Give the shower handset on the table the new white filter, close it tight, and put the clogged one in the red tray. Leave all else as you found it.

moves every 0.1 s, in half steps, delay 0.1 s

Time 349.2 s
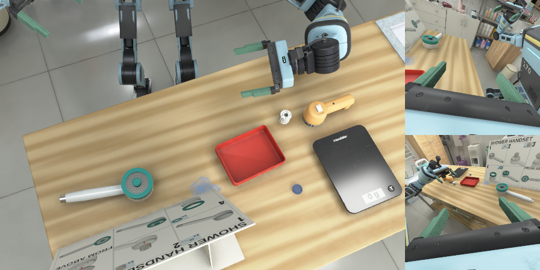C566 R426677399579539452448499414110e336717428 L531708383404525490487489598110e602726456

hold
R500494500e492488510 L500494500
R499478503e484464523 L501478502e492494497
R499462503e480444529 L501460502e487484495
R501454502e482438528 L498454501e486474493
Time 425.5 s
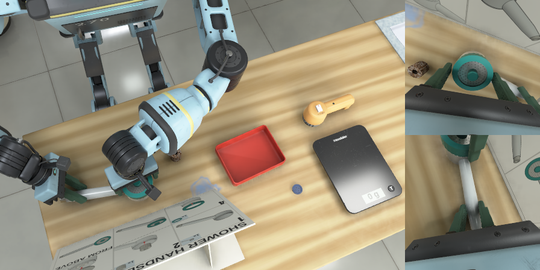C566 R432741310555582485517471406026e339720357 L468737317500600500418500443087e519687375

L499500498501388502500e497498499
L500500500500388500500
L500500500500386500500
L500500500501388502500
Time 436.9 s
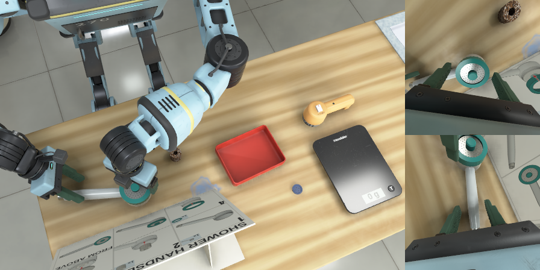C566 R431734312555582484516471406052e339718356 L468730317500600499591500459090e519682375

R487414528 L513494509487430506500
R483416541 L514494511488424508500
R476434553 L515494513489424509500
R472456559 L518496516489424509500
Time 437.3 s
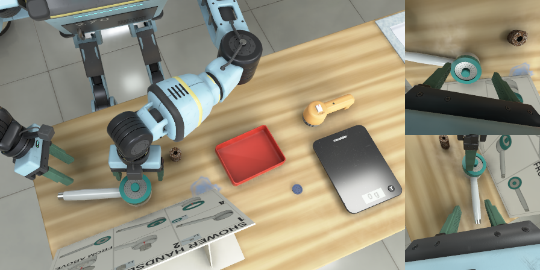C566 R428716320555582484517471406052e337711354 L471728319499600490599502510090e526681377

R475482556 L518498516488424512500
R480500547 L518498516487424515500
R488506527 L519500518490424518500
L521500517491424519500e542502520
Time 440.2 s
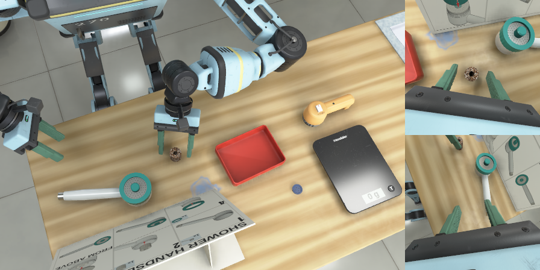C566 R423713331555582484517471406052e329707358 L492740338495584446400500508056e561708403

L500520500
hold
L500500500
hold
L500500500500500500460
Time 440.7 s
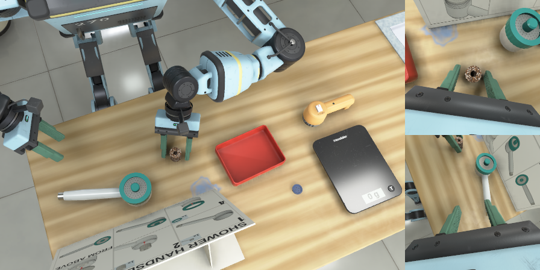C566 R423712331555582484517471406052e329707358 L492744338495584445400500508052e561710404

L500500500500500500460
L500500500500500500460
L500500500500500500469
L500496500
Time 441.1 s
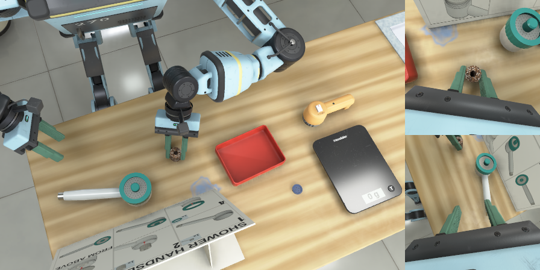C566 R423713331555582484517471406052e329707358 L492744338495584445400500508029e561711404

L500478500
L504456500
L532448498502492499500
L565452497502482499500e527464516
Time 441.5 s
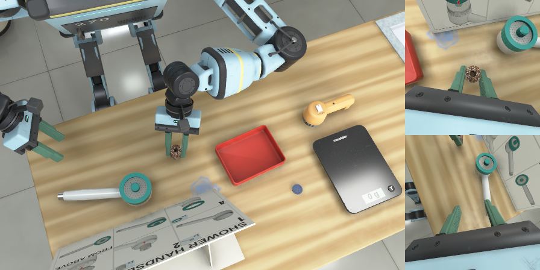C566 R423713331555582484517471406052e329707358 L493738338496584445400500508029e561708404

L588462495502478499500e539466533
L599472494502478499500e542474544
L605484493500478500500e542482553
L603494494500478500500
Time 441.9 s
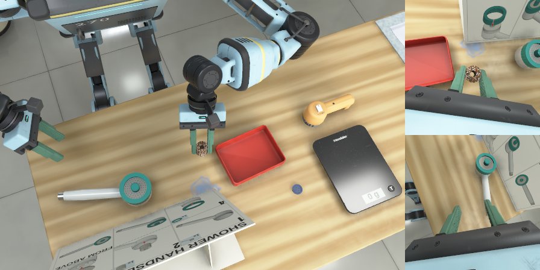C566 R423712331555582484517471406052e329707358 L512731338505584446400500492029e568702410

L597504495500478500500
L588508495499480498500
L573512495499482498500
L554512497497486499500
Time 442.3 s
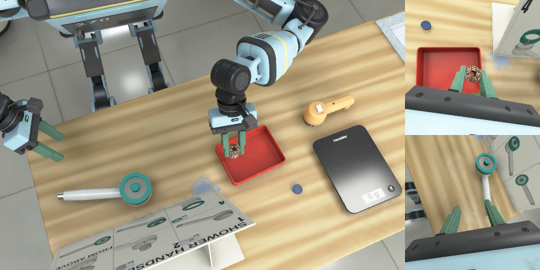C566 R423713331555582484517471406052e329707358 L532731337513584448403501476029e575700421

L530510497498490501500
L511504499500496500500
L500500500
hold
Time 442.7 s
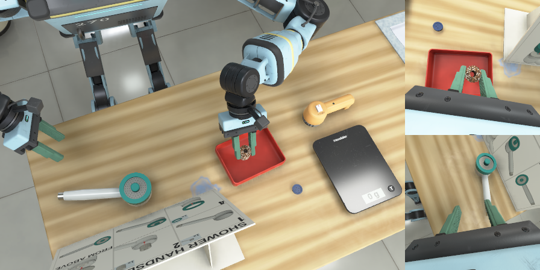C566 R423713331555582484517471406052e329707358 L538733337516584448404500471029e576701424

hold
hold
L499524498
L499546498
L499552498
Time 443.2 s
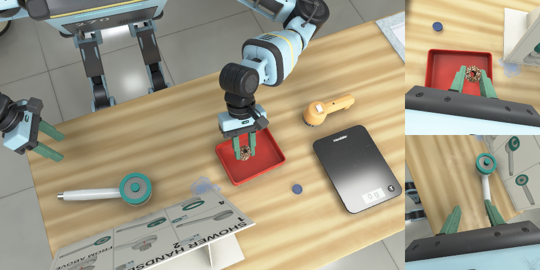C566 R423712331555582484517471406052e329707358 L537735337516584448404500471029e576701424

L500538500
L500522500
hold
hold
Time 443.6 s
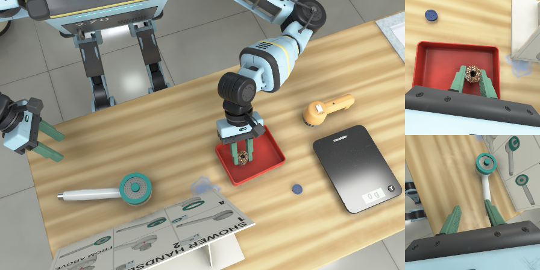C566 R423713331555582484517471406052e329707358 L537743337516584448404500471029e576705425

hold
L500500500500500500521
hold
hold
